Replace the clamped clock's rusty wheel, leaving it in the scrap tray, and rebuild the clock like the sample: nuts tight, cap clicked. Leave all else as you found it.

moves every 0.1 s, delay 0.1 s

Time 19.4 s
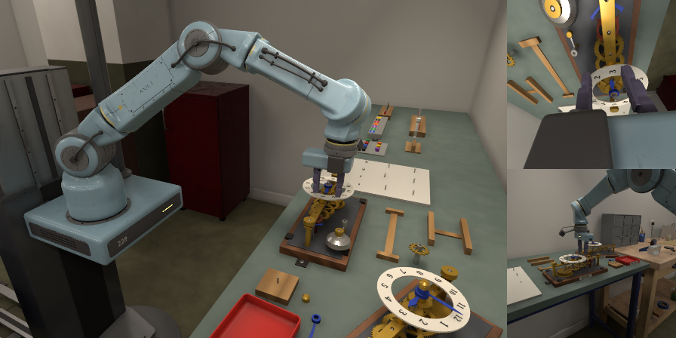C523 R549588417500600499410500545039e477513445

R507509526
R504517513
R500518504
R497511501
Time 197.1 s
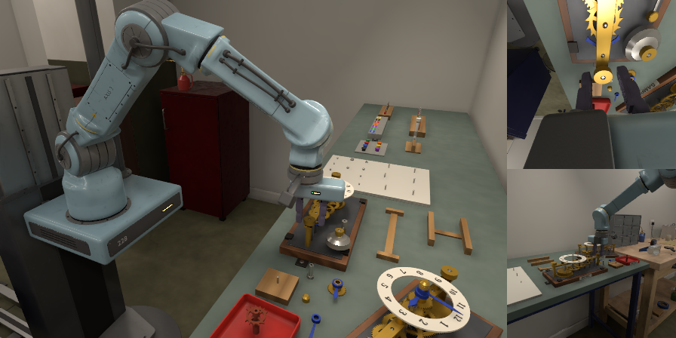C523 R527595397500600500598500483034e457503409

R502500495500462501500
R504501498500483500466
R503500500
hold
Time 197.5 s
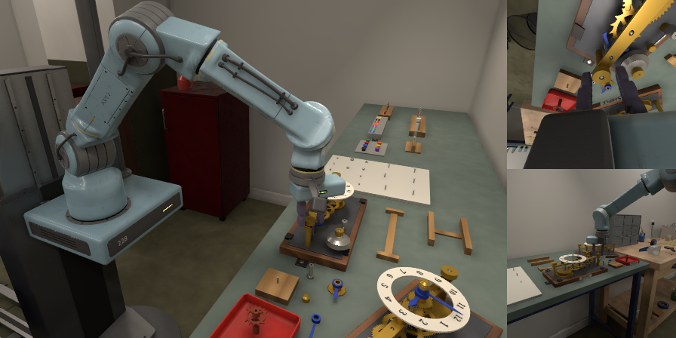C523 R528595395500600500596500527027e456506404

R500500501501500500500
hold
hold
hold
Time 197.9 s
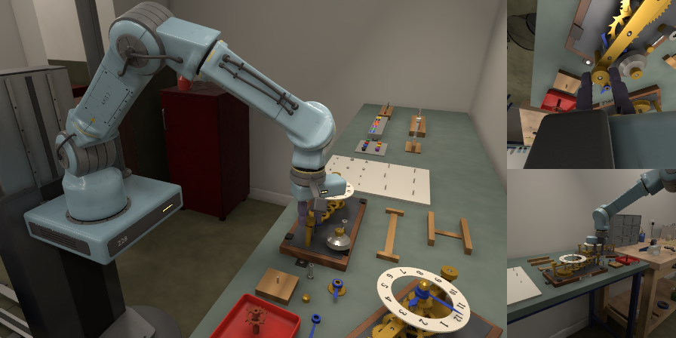C523 R528595395500600500596500528023e456506403

R500500502500514500500
R500500504500535500500
R500500505500549500500
R501500506500553500500
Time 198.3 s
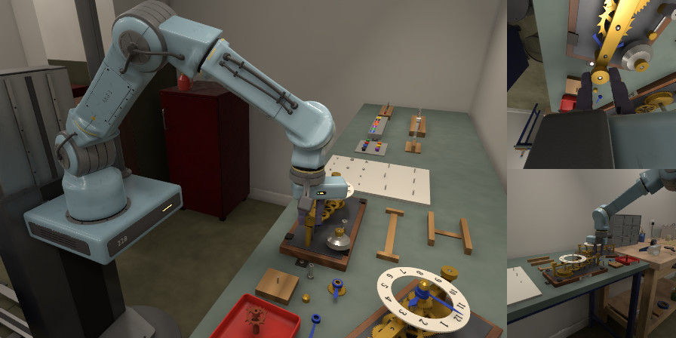C523 R528595396500600500600500494023e457505406

R503500505500555500500
R504500505500556500500
R505499504500556500500
R506499503500556499500
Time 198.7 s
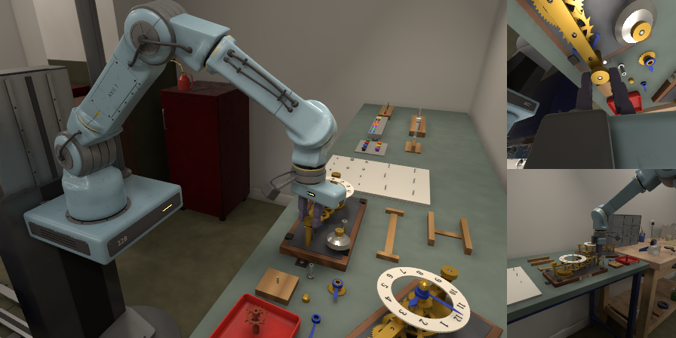C523 R529595398500600500563500423023e460503413

R507499502499558499500
R507499500499559500500
R507499499499557500500
R507499497499558499500
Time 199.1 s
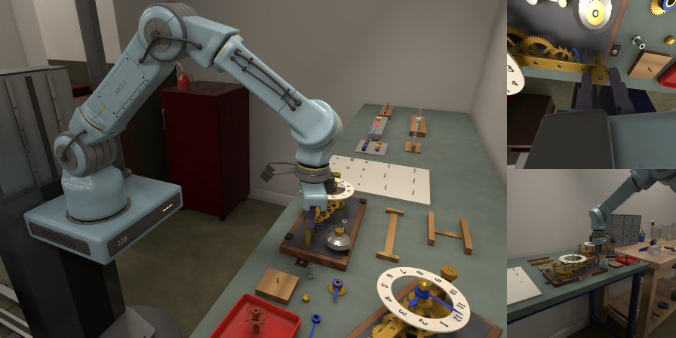C523 R531595399500600500482500402023e464504421

R506499496499558499500
R505499495499558499500
R504499494500558499500
R503499493500558499500
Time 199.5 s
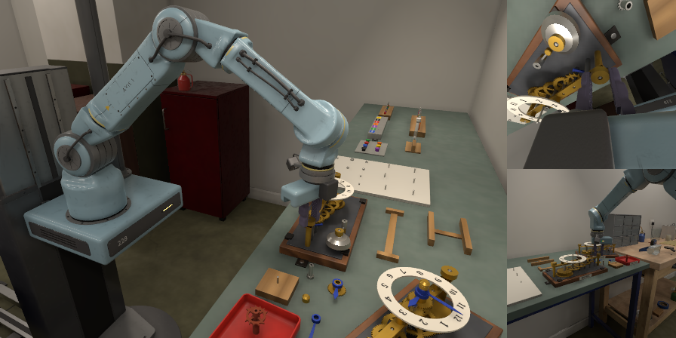C523 R534595398500600500414500450023e468505427

R502498493500558500500
R500498493500558500500
R499498493499559499500
R497498494499557499500
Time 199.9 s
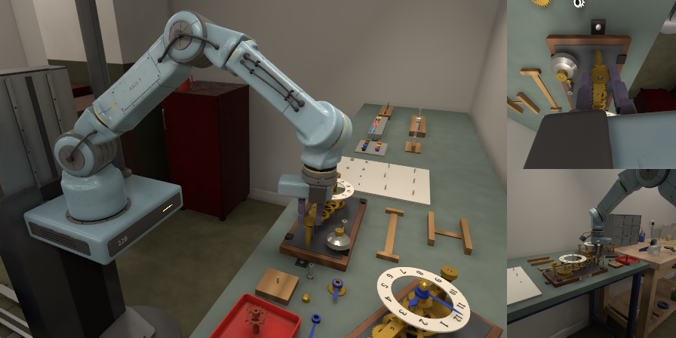C523 R534595396500600501406500534023e471508434

R496498494499558499500
R495498495500558499500
R494498497499558499500
R494498498499558499500
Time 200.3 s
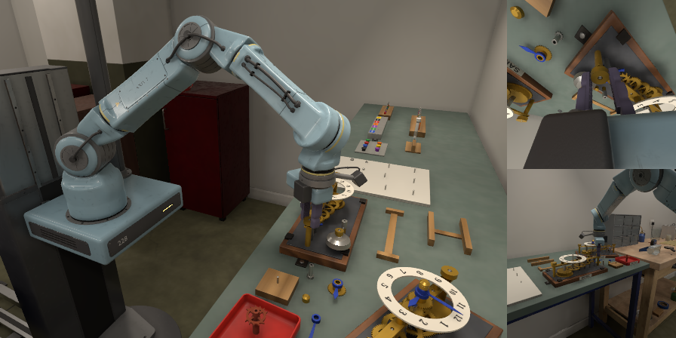C523 R532595394500600501465499594023e475511440

R495498499499550500500
R497497500499529500500
hold
hold
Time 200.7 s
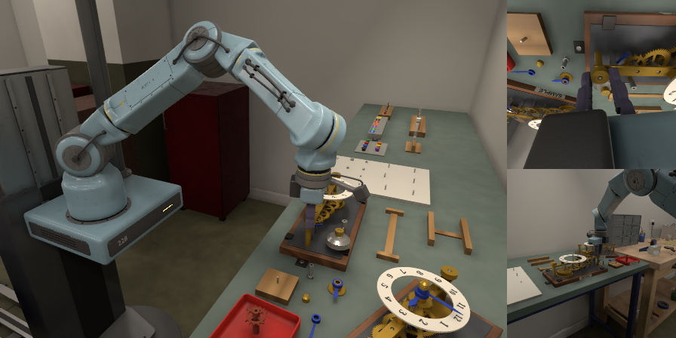C523 R531595393500600500523500597023e477514447

R499497498500500500511
R499498496500496500500
R502498496499475500500
R506501499499454500500
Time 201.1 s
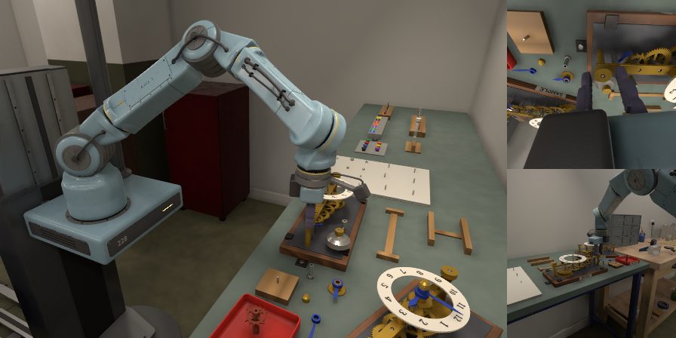C523 R531595392500600500516500599034e477513446

R508501501500445501500
R508500502500442501500
R506500504500442501500
R505500506500442500500
